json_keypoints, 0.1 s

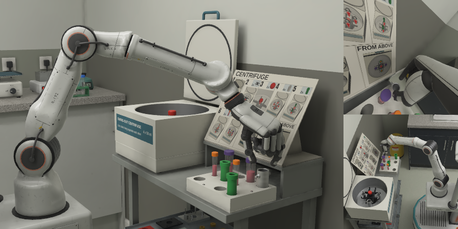R 643 -363 132, 14 9 -99, 50 -87 -1, 24, tips 22 35 176, 21 99 178, 9 62 105, -14 57 94, -30 55 85. Base. Camera -341 -1316 531, 55 81 -19, 83 -56 0
{"arm": {"points": [626.6, -373.3, 250.7, 632.1, -343.7, 132.4, 654.0, -382.1, 132.1], "thumb": [21.6, 34.8, 176.3], "index": [21.4, 98.9, 178.0], "middle": [8.9, 61.7, 105.1], "ring": [-13.7, 56.7, 94.3], "little": [-30.3, 55.4, 84.8]}, "base": [0.0, 0.0, 0.000]}

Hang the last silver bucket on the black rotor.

{"arm": {"points": [626.8, -373.4, 232.9, 632.3, -343.9, 114.6, 654.2, -382.0, 114.3], "thumb": [21.6, 35.7, 176.3], "index": [21.3, 97.0, 178.0], "middle": [8.9, 61.8, 105.5], "ring": [-13.7, 57.2, 93.8], "little": [-29.5, 55.6, 84.3]}, "base": [-0.1, 0.0, 0.000]}
